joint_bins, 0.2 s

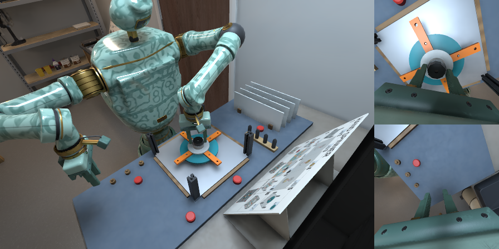R joints 129 76 -108 117 -119 117 -68, 423 -373 999, 0 1 -100, 94 -35 0, 30. L joints 118 8 -113 97 -98 81 -159, 454 -4 909, 0 1 -100, -62 -78 0, 48. Torso joints 258. Base. Camera 893 -313 1452, -65 40 -65, 62 78 -13

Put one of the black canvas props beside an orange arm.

128 128 128 128 128 128 128 70 134 132 131 129 132 134 127 111 128 128 128 128
